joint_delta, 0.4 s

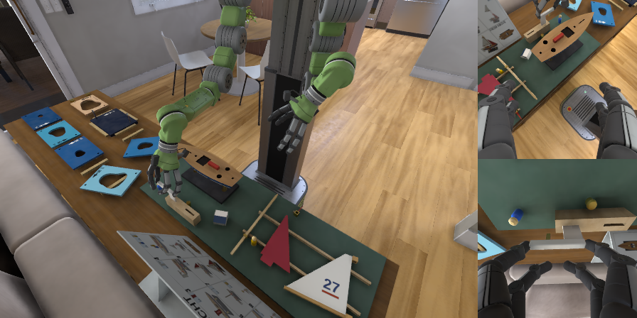R joints -15 15 23 59 149 85 82, 660 -75 832, 44 0 -90, 1 100 1, 81, tips 18 -48 146, 18 49 146, -18 17 143, -18 -17 143. L joints 30 -40 34 135 105 -157 104, 322 179 984, 37 -41 -83, -71 -70 4, 126, tips 18 74 147, 18 -74 147, -18 -74 147, -18 74 147. Torso joints 743. Base. Camera 878 447 1452, -56 -45 -70, -62 79 -1

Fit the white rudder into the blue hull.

R501495509508498514493485t500511499i500481499m500500500r500500500 B500500500
